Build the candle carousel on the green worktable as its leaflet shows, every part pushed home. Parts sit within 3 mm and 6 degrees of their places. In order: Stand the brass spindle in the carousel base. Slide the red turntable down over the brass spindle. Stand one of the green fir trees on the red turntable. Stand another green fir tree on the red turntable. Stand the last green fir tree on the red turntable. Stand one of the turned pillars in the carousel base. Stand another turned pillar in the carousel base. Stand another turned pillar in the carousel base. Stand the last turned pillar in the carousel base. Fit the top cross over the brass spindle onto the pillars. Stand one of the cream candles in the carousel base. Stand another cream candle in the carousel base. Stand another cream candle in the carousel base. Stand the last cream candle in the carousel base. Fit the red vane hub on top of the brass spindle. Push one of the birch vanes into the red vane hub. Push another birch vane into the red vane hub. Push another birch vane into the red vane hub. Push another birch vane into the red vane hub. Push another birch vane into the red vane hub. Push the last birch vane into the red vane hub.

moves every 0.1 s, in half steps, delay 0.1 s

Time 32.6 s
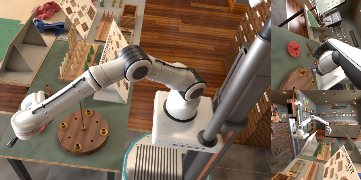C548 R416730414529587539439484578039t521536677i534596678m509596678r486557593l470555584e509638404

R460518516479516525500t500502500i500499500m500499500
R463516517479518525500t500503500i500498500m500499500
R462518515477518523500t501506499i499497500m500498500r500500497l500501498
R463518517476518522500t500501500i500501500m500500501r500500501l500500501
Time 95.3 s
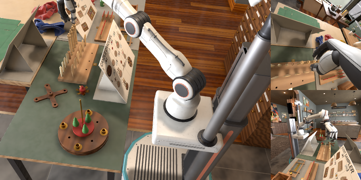C548 R418703566513598489422518560033t521539677i533594678m508594678r486557593l469556585e514655489

R515534583515480521500
R509540557512488516500
R504540527507496510500
R500526507
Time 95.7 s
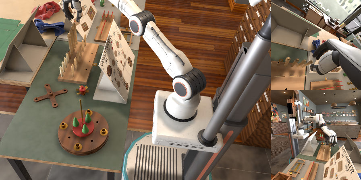C548 R421710583502600499412502547033t521539677i533594678m508594678r486557593l469556585e520657496

hold
hold
hold
hold
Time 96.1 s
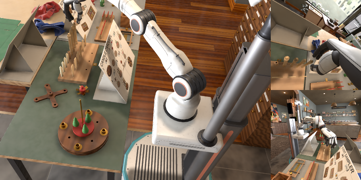C548 R421714585500600500412500547033t522539677i533594678m508594678r486557593l469556585e520656496

hold
R501498494
R500498493
hold
hold
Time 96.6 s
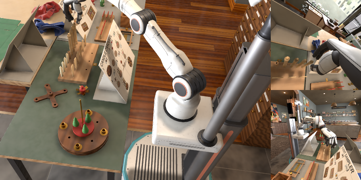C548 R420714584500600500412500547033t522539677i533594678m508594678r486557593l469556585e521655496

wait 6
R503496498
hold
hold
hold
R502512496
R502528496
R502536496
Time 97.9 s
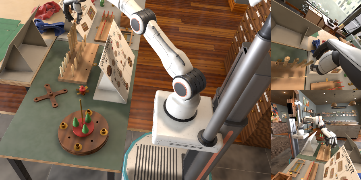C548 R420715584500600500412500547033t522539677i533594678m508594678r486557593l469556585e521654495

R500534497500500503500
R500532497
R502532496
R502534496
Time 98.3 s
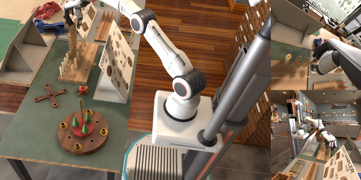C548 R420723584499600500412500547033t522539677i533594678m508594678r486557593l469556585e521654496

R500534497
R500534497
R501530494
R502518496
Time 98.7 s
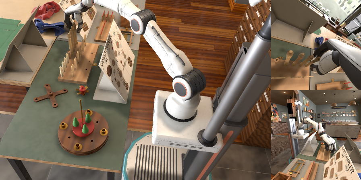C548 R420731583499600500412500547033t522539677i533594678m508594678r486557593l469556585e520655496

hold
R502496499
hold
Rt500505500i498497500m499497500
Rt500507500i498495499m499494498
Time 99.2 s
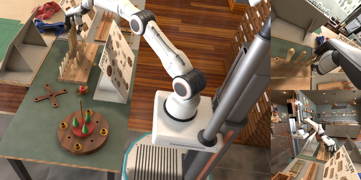C548 R420734583499600500412499547033t522539677i533594678m508594678r486557593l469556585e520656496

Rt500507500i498495499m499494498
Rt500508499i499495498m499494497
Rt501509499i499495499m499494498
Rt501509499i500496499m499495498
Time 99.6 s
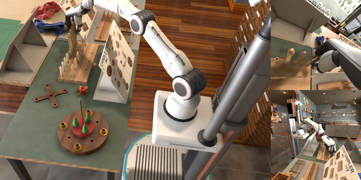C548 R420734583499600500412499547016t522549676i531587676m507586675r486557593l469556585e520656496

Rt501508499i500496500m499495499
Rt502509498i500496499m500495498
Rt501510497i500496499m500495498
Rt501512496i499495498m500494497
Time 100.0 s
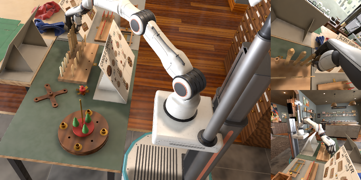C548 R420734583499600500412499547003t524557676i531583676m506581673r486557593l469556585e520656496

Rt500512496
hold
Rt499511496m500495497
Ri500494498
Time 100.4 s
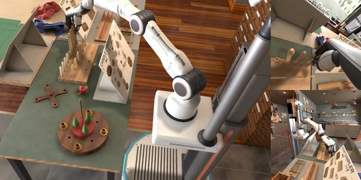C548 R420734583499600500412499547001t524559675i530584676m505579673r486557593l469556585e520656496

R502492499
R500484500
R502472499
R502462496503500500500
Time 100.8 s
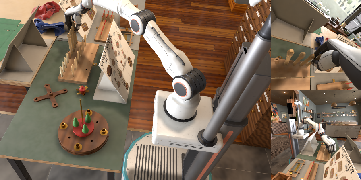C548 R420733583499600500412499547000t524560675i531583676m505579672r486557593l469556585e520656496

R502448496509500499500
R499438498515500497500
R494436495524502495500
R489442488531500495500
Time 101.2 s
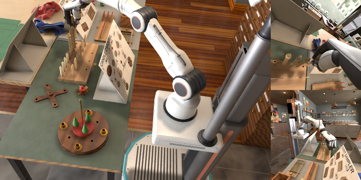C548 R420721584500600508412496548000t524560675i531583676m505579672r486557593l469556585e521650493

R484442474537494496500
R479442461539490499500
R474446443536484502500
R470452428531480502500
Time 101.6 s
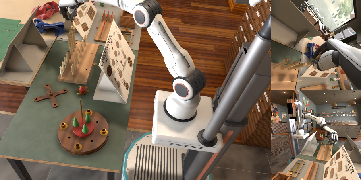C548 R415709579500594534410485541000t524560675i531583676m505579672r486557593l469556585e523636482

R472460412526478501500
R472470399521476502500
R479488395513476498500
R484508396505478494500
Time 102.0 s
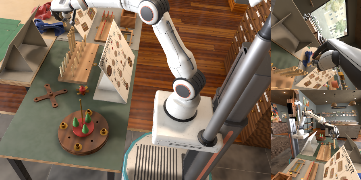C548 R409701561491586551405477521000t524560675i531583676m505579672r486557593l469556585e527624470

R488530400495482489500
R493546404486486483500
R496556412478488479500
R496558415473488480500
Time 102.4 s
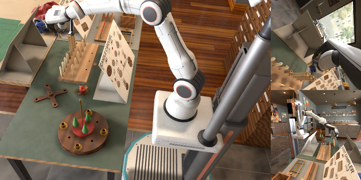C548 R406707542492587548402485510000t524560675i531583676m505579672r486557593l469556585e528620463

R493556411469488480500
R490552411467486482500
R486540409468482486500
R484534408467480489500
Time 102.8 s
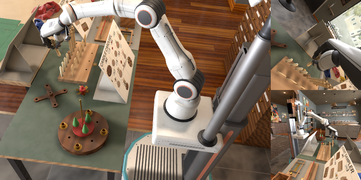C548 R405721520503596527400503500000t524560675i531583676m505579672r486557593l469556585e523623462

R481524405467478492500
R479516405468476496500
R477508406467476499500
R476502404468476500500
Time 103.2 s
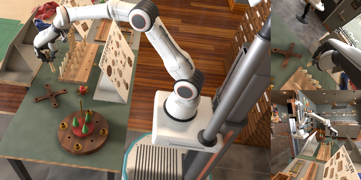C548 R401726498505600507402506482000t524560675i531583676m505579672r486557593l469556585e518628462

R476496404471474504500
R476490404470474507500
R476484404473472510500
R476482404474472511500
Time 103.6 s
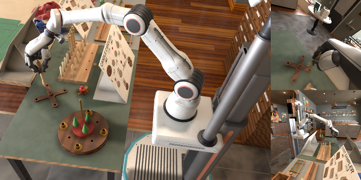C548 R395725477503599488407499463000t524560675i531583676m505579672r486557593l469556585e513633462

R478482397477470512500
R482484395482470513500
R487488392489468513500
R495496393497468512500
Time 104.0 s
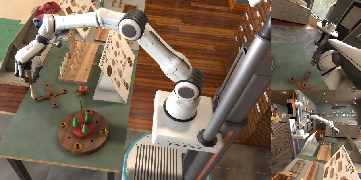C548 R390722454499597476419486444000t524560675i531583676m505579672r486557593l469556585e508637459

R504506396505470511500
R515510401513470508500
R524512414519472506500
R534514427523474505500
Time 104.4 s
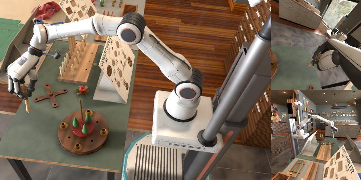C548 R392724432498599483435486425000t524560675i531583676m505579672r486557593l469556585e507636451

R543510437525474504500
R554504442524472503500
R569494446521470502500
R580486447517470500500
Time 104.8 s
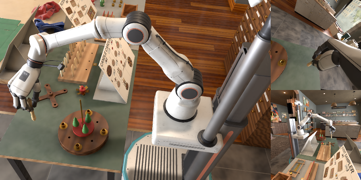C548 R400727421496600499450498414000t524560675i531583676m505579672r486557593l469556585e511629442

R590478453510470497500
R596476456504470492500
R599474459499472491500
R598476462495474489500
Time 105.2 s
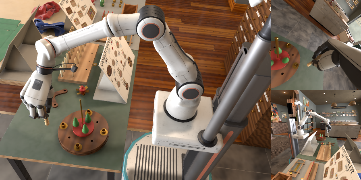C548 R419723411495600508471506405000t524560675i531583676m505579672r486557593l469556585e522619436

R594482467492478486500
R586494473491480487500
R554516483493488490500
R523532494495496493500
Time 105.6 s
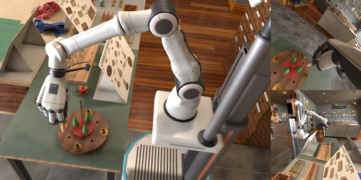C548 R441721402500600503490503401000t524560675i531583676m505579672r486557593l469556585e532613435

R507526500
hold
hold
hold
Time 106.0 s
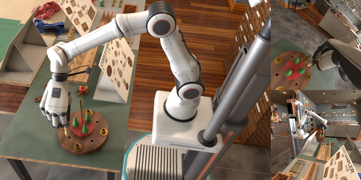C548 R442725402502600502491502400000t524560675i531583676m505579672r486557593l469556585e530614435

R501498502
R501500504
hold
hold
hold
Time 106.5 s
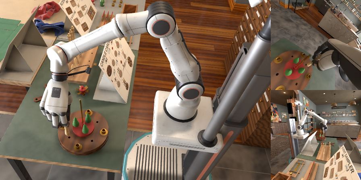C548 R442725402503600502490502400000t524560675i531583676m505579672r486557593l469556585e530614435

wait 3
R509508499499500498500
R515516497496500498500
R510512497
hold
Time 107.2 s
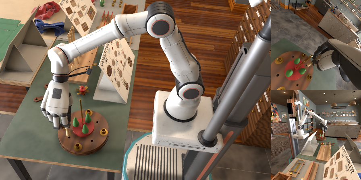C548 R443727402503600501491502400000t524560675i531583676m505579672r486557593l469556585e529614435

hold
hold
R503502500
R503508498
R504512499
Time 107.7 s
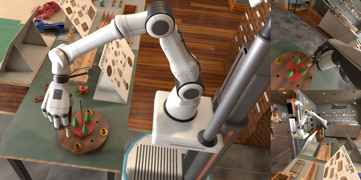C548 R444728401504600500490501400000t524560675i531583676m505579672r486557593l469556585e529614435

R503510500
R504504502
hold
hold
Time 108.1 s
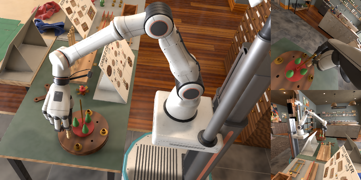C548 R444730401504600500491501400000t524560675i531583676m505579672r486557593l469556585e528615435

R501498502
R501500502
R503506500
R503512500
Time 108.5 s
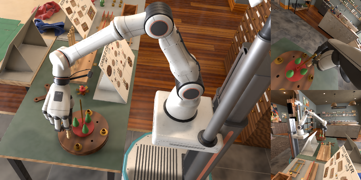C548 R444730401504600500491501400000t524560675i531583676m505579672r486557593l469556585e528615435

hold
R501502502
hold
hold
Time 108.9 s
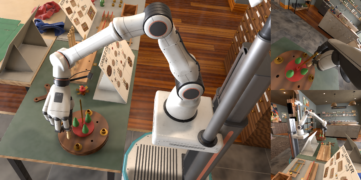C548 R444732401504600500490500400000t524560675i531583676m505579672r486557593l469556585e527615435

R504500502t499507498i499496499m500497499
R504498502t500502499i500499499m500499499
Rt500499500i500501500m500501500
Rt500499500i500501500m500501500
Rt500498500i500502500m500502500
R503494500t500498500i500502500m500503500
R503476500t499491501i500507501m500508502
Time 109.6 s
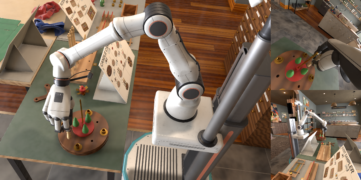C548 R444732401504600500490501400004t524558675i531585676m505580672r486557593l469556585e527615435

R503454500t498485501i501511501m502514504
R501428502t498486501i502509502m503512505
R500412503i502503501m503506503
R495408521502506499500t499496501i501499501m502500502
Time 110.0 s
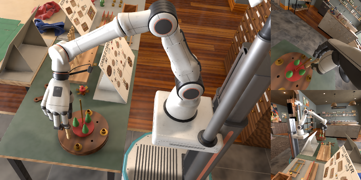C548 R444723401503600500490501400029t522544676i532596677m506593676r486557593l469556585e531613435

R491420543502514496500i500497500m501498501
R486442574501526494500
R483468596501532494500
R482486609502534496500
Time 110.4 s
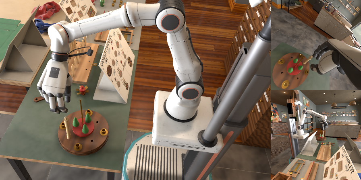C548 R441706413505600501477502403032t521540677i533594678m508593678r486557593l469556585e537610437

R482492609502534496500m501500500
R484494608503534498500
R483496608503532498500
R483496608503530498500
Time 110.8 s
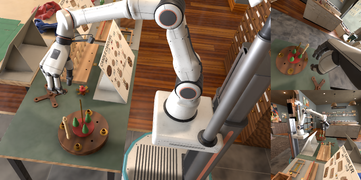C548 R437704436508600499453503412032t521540677i533593678m509593678r486557593l469556585e538610443

R482498609504530499500
R482498609504528499500
R485498606504526499500
R485500606504526499500
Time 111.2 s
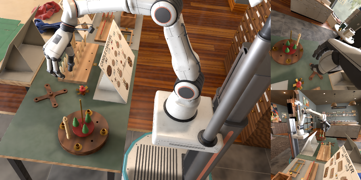C548 R433704459510600498435505424032t521540677i533593678m509593678r486557593l469556585e536612450

R485498606506524501500
R485500606506524501500
R488500607504524502500
R488500607504524502500
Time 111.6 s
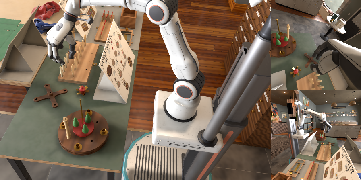C548 R430704479510599499423507436032t521540677i533593678m509593678r486557593l469556585e533615458

R486502608504524502500
R486502608504524502500
R490502606504526502500
R490502606505526504500
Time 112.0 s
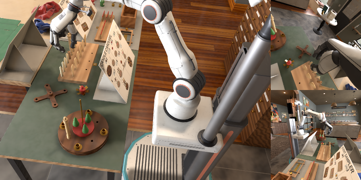C548 R426704506509600498412507453032t521540677i533593678m509593678r486557593l469556585e530621467

R491504607505526504500
R491506607505528504500
R491506607505530504500
R490506606505530504500
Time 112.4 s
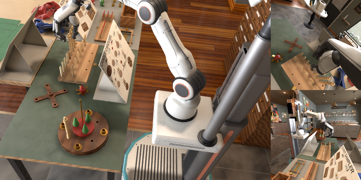C548 R424705526508600498405507470032t521540677i533593678m509593678r486557593l469556585e527628476

R491506605505530504500
R492508606505534504500
R491508605505536507500
R492512602506536508500
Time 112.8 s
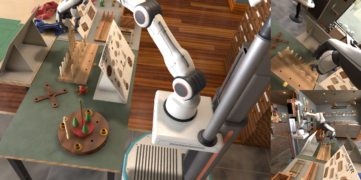C548 R422707550506600497400506494032t521540677i533593678m509593678r486557593l469556585e524639486

R494520595507534507500
R496546577506528505500
R497570551505520507500
R499588526
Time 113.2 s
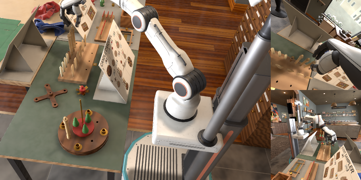C548 R420715571501600498402502520032t521540677i533593678m509593678r486557593l469556585e522650493

R500588507504504502500
R499574498
R499554496
R502526496
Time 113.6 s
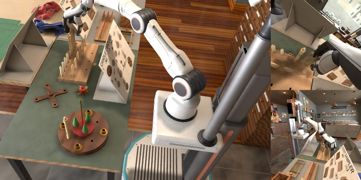C548 R420731574500600499403501523032t521540677i533593678m509593678r486557593l469556585e521653495

R500506497
hold
R500498497
hold
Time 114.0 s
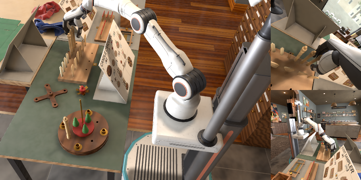C548 R420734574500600500403500523032t521540677i533593678m509593678r486557593l469556585e521654495

hold
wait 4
R504496495
hold
hold
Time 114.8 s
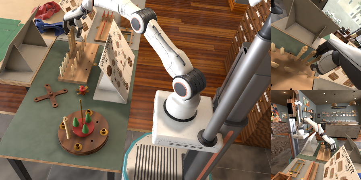C548 R420734574500600500403500523032t521540677i533593678m509593678r486557593l469556585e521653495

hold
R498496497
R495494496
hold
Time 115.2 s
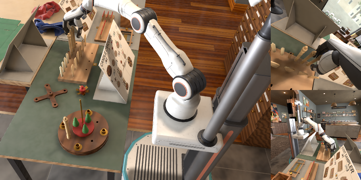C548 R420734573500600500403500523032t521540677i533593678m509593678r486557593l469556585e521653495

hold
hold
Rt500508499i498497500m498495498
Ri498495499m498494498
Rt500508500i498495499m499494498
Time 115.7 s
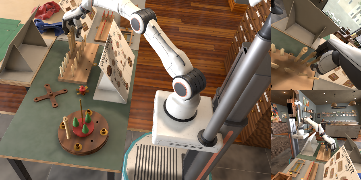C548 R419734573500600500403500523029t521542677i533593678m509592677r486557593l469556585e521653495

Rt501507499i499494498m499494497
Rt501508499i500495499m499494498
Rt501509498i500496499m499495498
Rt501507499i500496500m499496499
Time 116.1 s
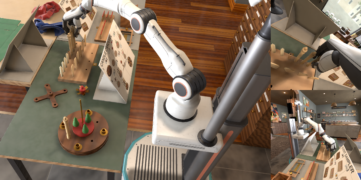C548 R419734573500600500403500523013t522551676i531586676m507584674r486557593l469556585e521653495

Rt501508498i499496499m499495498
Rt500508498i499495499m499495498
Rt499509498i499494498m500495497
Rt498510497m501495497
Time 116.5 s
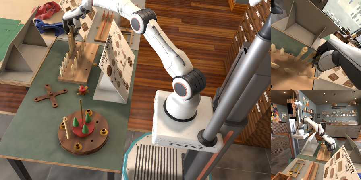C548 R419734573500600500403500523003t523557675i530582676m505580673r486557593l469556585e521653495

Rm501495497
Rt499509497
R502492499
R500484500
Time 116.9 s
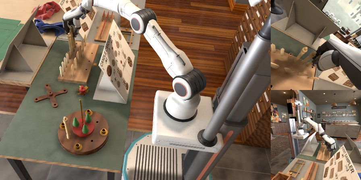C548 R419734573500600500403500523002t523558675i530582676m505580673r486557593l469556585e521653495

R500474500
R500464497501500502500
R500446500506500501500
R496434501513502501500
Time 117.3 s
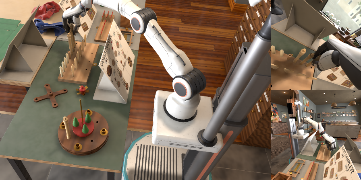C548 R419729573500600500403499523002t523558676i530582676m505580673r486557593l469556585e521652494

R486432498521502502500
R478440486530500503500
R470446462532494504500
R468450434530486503500
